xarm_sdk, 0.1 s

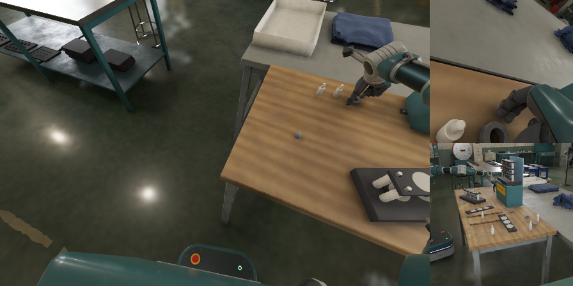R 728 -425 19, -2 -1 -100, 70 -71 -1, 59, tips 15 9 124, 24 83 125, 6 83 125, -10 41 66, -22 39 60. Base. Camera 124 7 505, 54 10 -84, 17 -99 0
arm.set_servo_cartesian([727.7, -425.4, 19.2, -179.6, 1.0, 44.5])
arm.set_gripper_position(519)
arm.move_thumb(15.0, 9.4, 124.4)
arm.move_index(23.6, 83.0, 125.5)
arm.move_middle(6.4, 83.1, 125.3)
arm.move_ring(-9.9, 40.6, 65.6)
arm.move_little(-21.5, 38.9, 59.7)
base.move(0.0, 0.0, 0.0)

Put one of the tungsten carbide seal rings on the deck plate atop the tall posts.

arm.set_servo_cartesian([727.7, -425.2, 17.4, -179.7, 1.0, 44.5])
arm.set_gripper_position(451)
arm.move_thumb(15.0, 14.1, 124.4)
arm.move_index(23.6, 80.9, 125.5)
arm.move_middle(6.4, 80.9, 125.3)
arm.move_little(-21.3, 38.8, 59.8)
